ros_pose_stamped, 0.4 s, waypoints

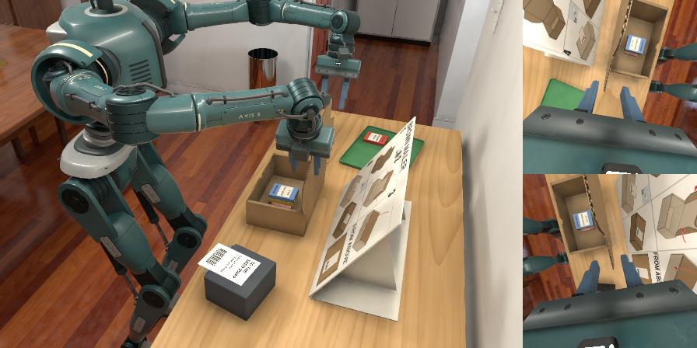R 569 -203 242, 3 33 -94, 100 -8 1, 39. L 591 112 242, -3 -34 -94, -100 8 0, 39. Base. Camera 664 -1048 831, -18 79 -59, 97 23 1
right_pose: {position: {x: 0.5687, y: -0.2030, z: 0.2424}, orientation: {x: -0.723, y: -0.670, z: -0.127, w: 0.114}}
right_gripper: {position: 0.0390}
left_pose: {position: {x: 0.5907, y: 0.1121, z: 0.2424}, orientation: {x: 0.667, y: -0.725, z: 0.118, w: 0.127}}
left_gripper: {position: 0.0395}
base: {forward: 0.0000, left: 0.0000, turn_left: 0.000}

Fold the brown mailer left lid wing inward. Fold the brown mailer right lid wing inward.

right_pose: {position: {x: 0.5720, y: -0.1823, z: 0.1863}, orientation: {x: -0.723, y: -0.670, z: -0.126, w: 0.114}}
right_gripper: {position: 0.0286}
left_pose: {position: {x: 0.5930, y: 0.0871, z: 0.1850}, orientation: {x: 0.667, y: -0.725, z: 0.118, w: 0.128}}
left_gripper: {position: 0.0281}
base: {forward: 0.0002, left: 0.0001, turn_left: 0.000}
